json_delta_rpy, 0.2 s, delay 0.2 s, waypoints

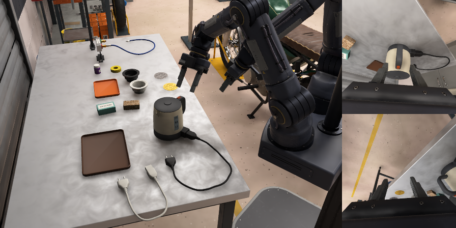R 372 99 975, 45 3 -89, -7 100 0, 55. L 461 254 1004, -4 58 -81, -100 -7 0, 55. Camera -242 1110 1661, 55 -60 -58, -74 -67 -2

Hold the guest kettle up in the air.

{"right": {"position": {"x": 0.6, "y": 0.8, "z": -0.4}}, "left": {"position": {"x": -0.9, "y": 4.0, "z": -12.2}}}
